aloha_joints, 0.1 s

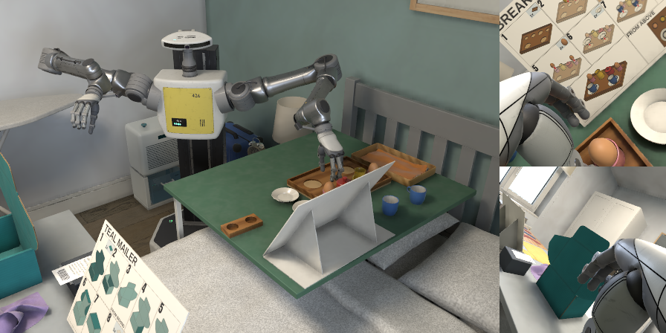R joints 144 109 -117 144 -128 61 -102, 497 -303 262, 58 -1 -81, 81 -2 58, 69, tips 12 8 134, 25 94 136, 7 93 135, -11 94 131. L joints 61 113 -71 121 66 -56 73, 524 596 122, 0 0 -100, -83 -55 0, 59, tips 12 -13 134, 26 -89 136, 7 -88 136, -11 -43 71. Torso joints 554. Base. Camera 2108 469 978, -88 -9 -47, -10 100 -1
[1.061, 1.972, -1.236, 2.121, 1.151, -0.980, 1.270, 0.57, 0.012, -0.013, 0.134, 0.026, -0.089, 0.136, 0.007, -0.088, 0.136, -0.011, -0.043, 0.071, 2.512, 1.895, -2.049, 2.513, -2.238, 1.063, -1.776, 0.67, 0.012, 0.008, 0.134, 0.025, 0.094, 0.136, 0.007, 0.093, 0.135, -0.011, 0.094, 0.131, 0.554, 0.000, 0.000, 0.000]

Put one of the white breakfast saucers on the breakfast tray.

[1.078, 1.977, -1.217, 2.121, 1.198, -0.992, 1.216, 0.58, 0.012, -0.013, 0.134, 0.026, -0.088, 0.136, 0.007, -0.088, 0.135, -0.011, -0.043, 0.071, 2.511, 1.894, -2.049, 2.512, -2.238, 1.062, -1.776, 0.67, 0.012, 0.009, 0.134, 0.025, 0.094, 0.136, 0.007, 0.094, 0.136, -0.011, 0.094, 0.131, 0.554, 0.000, 0.000, 0.000]
